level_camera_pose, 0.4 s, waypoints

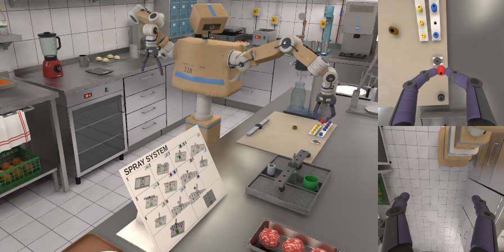R -214 484 1921, 0 100 0, 83 0 -56, 126, tips 0 -74 146, 0 74 147. L 686 630 1542, 7 99 10, 82 0 -58, 12, tips 0 15 145, 0 -14 146. Base. Camera 774, 0 40 92, 100 -1 0
R446621730500600500583500444126t500500500i500500500 L672657635507599510582500442012t500500500i500500500 B500500500

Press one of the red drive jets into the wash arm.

L671658635507599510582500442000t500480490i500531483 B553501500
